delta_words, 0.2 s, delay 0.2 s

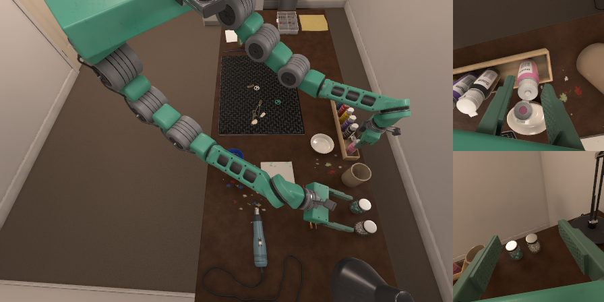R 349 682 118, 93 31 -22, -23 0 -97, 86. L 560 854 455, 0 100 0, -51 0 -86, 39. Base. Camera 948, -4 89 45, 100 4 0

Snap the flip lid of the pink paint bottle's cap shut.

R down 1 tipaway 0 L up 16 tipaway 0 B500500500
